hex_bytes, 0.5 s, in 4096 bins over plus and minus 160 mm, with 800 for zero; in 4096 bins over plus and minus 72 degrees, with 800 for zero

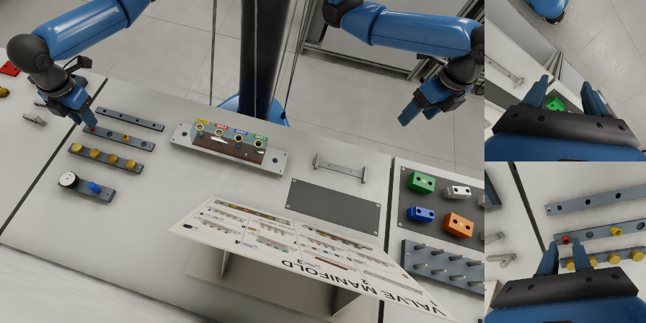R -399 633 426, 0 100 0, 95 0 -30, 29. L 461 568 414, 0 100 0, 95 0 30, 64. Base. Camera 1534, 3 90 44, 100 -3 0

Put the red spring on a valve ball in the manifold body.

7FF80E8AE800800800B03800800800800800800524800800800
